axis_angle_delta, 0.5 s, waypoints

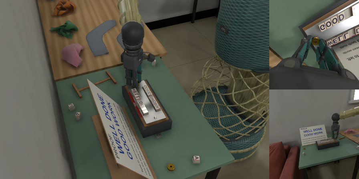R 709 105 88, 1 1 -100, 71 71 1, 25. Camera 973 863 822, -24 -67 -70, -94 35 -2

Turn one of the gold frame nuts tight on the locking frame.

position: -1.1 -0.2 0.0; rotation: 0.01 0.01 -1.00 58.2; gripper: 1.9
